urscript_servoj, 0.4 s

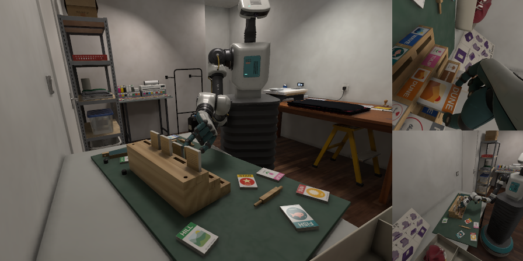R joints 21 1 99 -6 -56 -63, 613 -295 143, 55 -63 -54, 74 67 -2, 34, tips 15 12 124, 16 78 125, 6 45 63, -10 43 56, -22 42 51. Torso joints 395. Base. Camera 1225 -245 387, -96 -6 -29, -5 100 -4
servoj([0.3668, 0.0127, 1.7261, -0.1086, -0.9773, -1.0972])
rq_move(164)
set_thumb([0.015, 0.012, 0.124])
set_index([0.016, 0.078, 0.125])
set_middle([0.006, 0.045, 0.063])
set_ring([-0.010, 0.043, 0.056])
set_little([-0.022, 0.042, 0.051])
set_torso([0.395])
set_base([0.000, 0.000, 0.0000])

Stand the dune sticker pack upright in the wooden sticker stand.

servoj([0.3603, 0.0055, 1.7224, -0.1211, -0.9719, -1.0935])
rq_move(205)
set_thumb([0.016, 0.024, 0.123])
set_index([0.016, 0.066, 0.124])
set_little([-0.021, 0.042, 0.051])
